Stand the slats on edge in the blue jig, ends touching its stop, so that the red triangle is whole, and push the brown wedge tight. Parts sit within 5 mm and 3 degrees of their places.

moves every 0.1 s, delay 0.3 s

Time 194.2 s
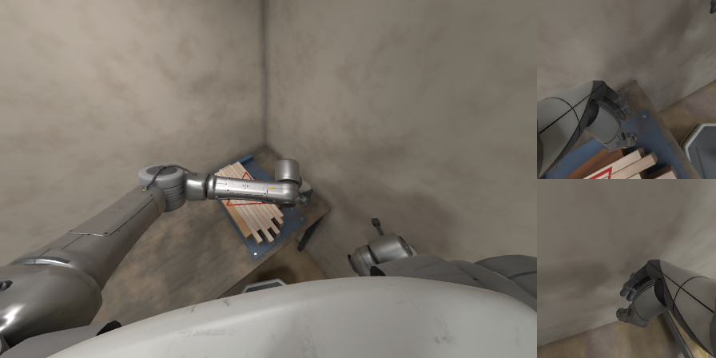C554 R607669289501599511600499496023t515531634i525570635m507570635r489571631e590626197 L531665336484596477423474442034t514475634i524424636m507424635r488423631e434596313 E490554

hold
hold
hold
hold
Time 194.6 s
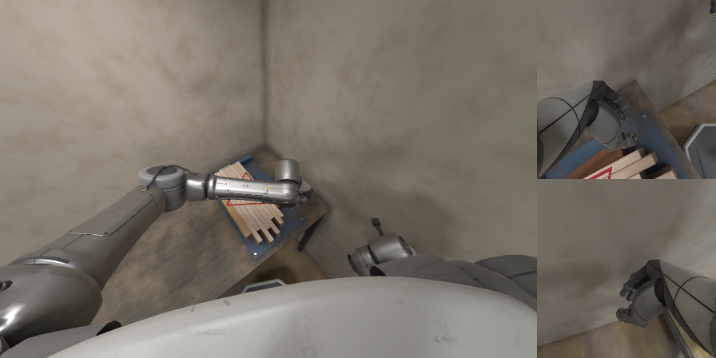C554 R607669289501599511600499496023t515531634i525570635m507570635r489571631e590626197 L531665336484596477423474442034t514475634i524424636m507424635r488423631e434596313 E490554

done
